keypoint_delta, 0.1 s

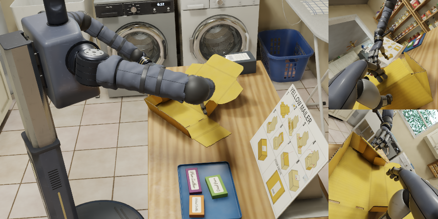R 81 982 1551, 15 94 32, -36 -25 90, 96, tips 15 -26 115, 21 119 116, 4 119 118, -13 118 115, -28 112 97. L -79 993 1712, 38 80 -47, -50 60 63, 36, tips 15 -21 125, 24 -73 126, 6 -72 125, -10 -40 67, -22 -39 60. Base. Camera 1084, -4 55 84, 100 7 0

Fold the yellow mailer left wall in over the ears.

R493509511495500488487510487t500506503i500488507m500488507r500487507l500490507 L500501501502499497497504503t500500500i500499499m500501500r500500500l500500499 B500500500
